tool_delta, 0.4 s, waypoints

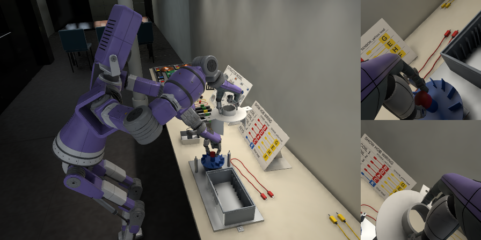R 160 471 896, 1 100 0, 94 -1 35, 33, tips 15 14 124, 15 80 125, 7 45 63, -10 43 56. L 111 771 1012, 0 100 0, -99 0 10, 8, tips 6 -31 124, 24 -62 125, 7 -45 70, -10 -42 62. Base. Camera 883, -3 49 87, 100 6 0

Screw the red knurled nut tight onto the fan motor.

R500500499500500500485t501518497i502482497m500500500r500500500 L500500500500500500495t493498500i506502500m500500499r500500500
